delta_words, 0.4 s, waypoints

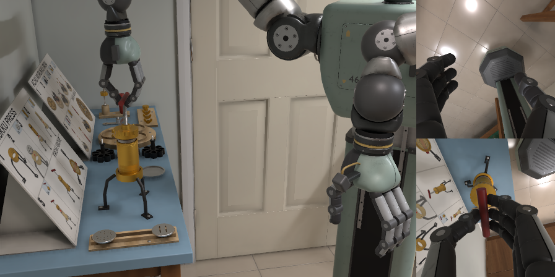R -200 329 1112, 3 100 -1, 100 -3 -3, 7, tips 0 -15 145, 23 9 147, 0 10 146, -23 10 147. L 257 446 714, -1 100 0, -62 0 78, 88, tips 0 54 145, 23 -52 147, 0 -52 147, -23 -52 147. Base. Camera 620, 0 36 93, 100 1 0

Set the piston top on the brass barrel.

R down 10 close 7t500512495i500494498m500494498r500492497 L open 1t500500500i500499500m500500500r500500500
